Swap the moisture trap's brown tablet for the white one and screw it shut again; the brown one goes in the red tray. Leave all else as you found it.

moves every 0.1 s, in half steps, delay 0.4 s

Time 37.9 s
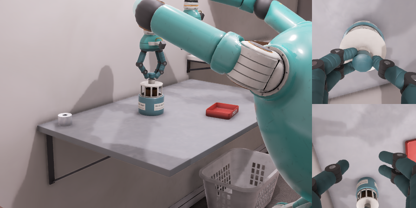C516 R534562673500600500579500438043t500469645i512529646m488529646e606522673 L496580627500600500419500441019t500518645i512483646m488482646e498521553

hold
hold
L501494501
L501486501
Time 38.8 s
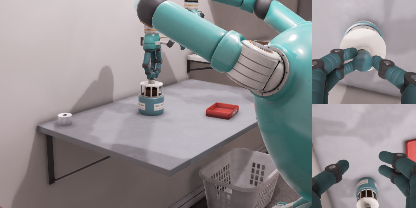C516 R534562673500600500579500438043t500469645i512529646m488529646e606522673 L496580627500600500461500408019t500518645i512483646m488482646e499518553

L500494500
L500502500t500480491m500518493
L501504499t500481491i500515494m500517493
L503504500t500482492i500513495m500516494
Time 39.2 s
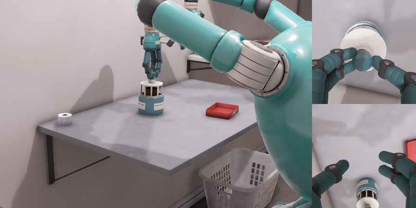C516 R534562673500600500579500438043t500469645i512529646m488529646e606522673 L496579627500600500461500408019t500518645i512482646m488481646e499518553

L503504500m500515494
L503504500499500499500t500483493i500512496
Lt500482492
hold
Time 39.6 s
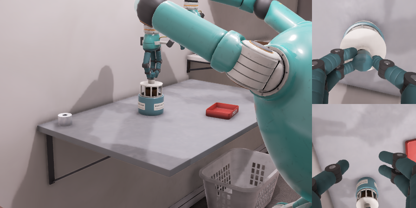C516 R534562673500600500579500438043t500469645i512529646m488529646e606522673 L496580627499600500461500408019t500518645i512483646m488482647e499518553

Lt500484493i500510496m500513495
L503502500t500493498i500504499m500505499
Lt500501500i500499500m500499500
L503500500t500502500i500498500m500498500
L503500500500502500500t500503500i500497500m500497500
L500500500500522500500t500503500i500496500m500496500
L499498499500550500500t500505500i500494500m500495500
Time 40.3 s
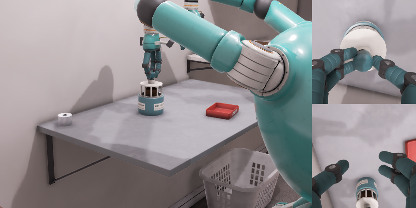C516 R534562673500600500579500438043t500469645i512529646m488529646e606522673 L496580627500600500461500408021t500519645i512482646m488481647e499519553

L500498500500578500500i500495500
L499500501500600500500i500496500
L499500501500612500500
L499498501501614501500m500499500e497506500
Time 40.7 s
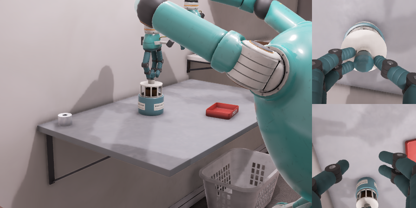C516 R534562673500600500579500438043t500469645i512529646m488529646e606522673 L496579627500600500451500413028t500523645i512479646m488478647e499519553

L500498500501616501500
L500498500501616501500
L500502500500614500500
L501500501500614500500
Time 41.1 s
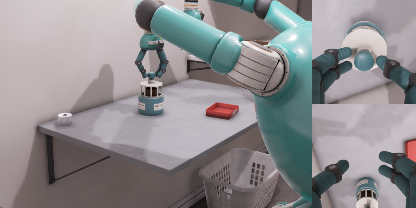C516 R534562673500600500579500438043t500469645i512529646m488529646e606522673 L496579627500600500405500469035t500527645i512475646m488475647e498522553

L501500501501616501500
L501500501501614501500
L500500500500598500500
L500500500500578500500
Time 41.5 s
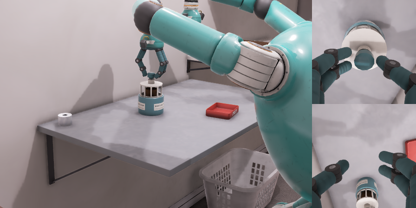C516 R534562673500600500579500438043t500469645i512529646m488529646e606522673 L496579627500600500414500551036t500527645i512474646m488474647e497524553

L500500500501548501500
hold
hold
L500502500500500500500t500498500i500502500m500503500
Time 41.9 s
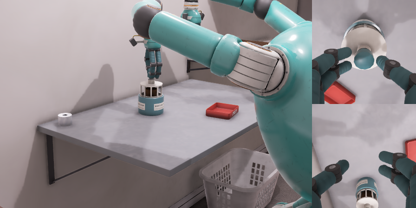C516 R534562673500600500579500438043t500469645i512529646m488529646e606522673 L496579628500600500473500596036t500527645i512474646m488474647e496526554

Lt500495500i500505500m500505500
L499504501m500505500
L499504501500496500500t500495500i500505500m500505500
L500502500500472500500t500495500i500505500m500505500
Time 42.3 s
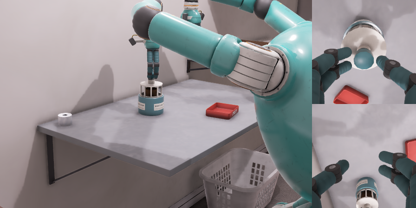C516 R534562673500600500579500438043t500469645i512529646m488529646e606522673 L497579628500600501487499599036t500527645i512474646m488474647e496527553

L500500500499446499500t500499500i500501500m500501500e504490501
L499502499499420499500t500493497i500504498m500505498
L499504499500402500500t500484494i500510496m500510496
L499502499500394500500t500477489i500517493m500516493
